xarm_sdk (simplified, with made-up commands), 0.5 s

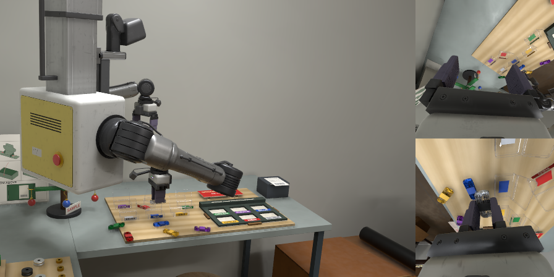R 392 -11 869, 0 -1 -100, 42 91 -1, 24. L 585 272 1085, 0 0 -100, 0 -100 0, 94. Base. Camera -846 -1172 1493, 78 59 -22, 61 -79 7
right.set_servo_cartesian([392.3, -11.0, 869.5, -179.7, 0.0, 155.0])
right.set_gripper_position(215)
left.set_servo_cartesian([585.4, 271.7, 1085.4, -180.0, 0.0, 0.0])
left.set_gripper_position(850)
base.move(0.0, 0.0, 0.0)

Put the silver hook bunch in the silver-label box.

right.set_servo_cartesian([337.3, 77.4, 863.3, -179.9, 0.0, 150.3])
right.set_gripper_position(193)
left.set_servo_cartesian([585.1, 271.8, 1085.4, -180.0, 0.0, 0.0])
base.move(0.0, 0.1, 0.0)
